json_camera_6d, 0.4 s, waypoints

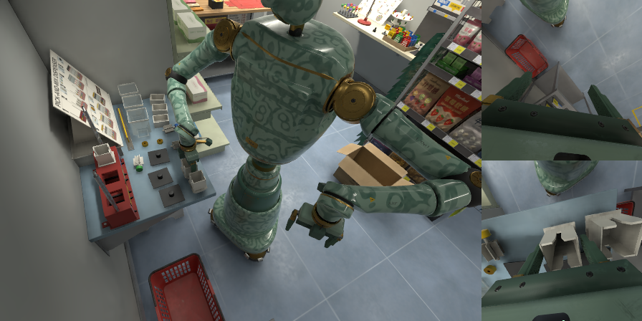R -225 19 1052, -10 63 77, 47 71 -52, 70. L 199 220 699, -11 63 77, 91 37 -17, 110. Base. Camera 1680, 10 -63 -77
{"right": {"position": [-0.225, 0.019, 1.052], "rotation": [0.876, -0.309, 0.370, 0.472, 0.710, -0.523], "gripper": 0.070}, "left": {"position": [0.199, 0.220, 0.699], "rotation": [0.389, -0.686, 0.614, 0.915, 0.368, -0.169], "gripper": 0.110}, "base": [0.000, 0.000, 0.000]}

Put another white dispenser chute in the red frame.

{"right": {"position": [-0.225, 0.018, 1.051], "rotation": [0.876, -0.309, 0.370, 0.471, 0.710, -0.523], "gripper": 0.046}, "left": {"position": [0.199, 0.220, 0.699], "rotation": [0.389, -0.686, 0.614, 0.915, 0.368, -0.169], "gripper": 0.110}, "base": [0.000, 0.000, 0.000]}
